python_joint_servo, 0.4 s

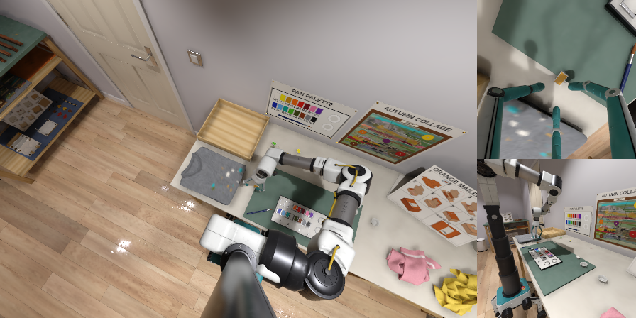R joints 73 18 -114 97 -106 58 82, 333 60 861, -7 12 -99, -100 -6 7, 51, tips 0 -32 200, 28 16 200, -28 16 200. Torso joints 541. Base. Camera 27 17 2039, 33 15 -93, 40 -92 0
arm.servo_j([1.276, 0.310, -1.990, 1.695, -1.858, 1.010, 1.429])
arm.gripper.move(0.051)
arm.move_thumb(0.000, -0.032, 0.200)
arm.move_index(0.028, 0.016, 0.200)
arm.move_middle(-0.028, 0.016, 0.200)
torso.move(0.541)
base.move(0.000, 0.000, 0.000)

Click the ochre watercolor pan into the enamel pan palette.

arm.servo_j([1.312, 0.275, -2.043, 1.656, -1.751, 1.032, 0.744])
arm.move_middle(-0.027, 0.016, 0.199)
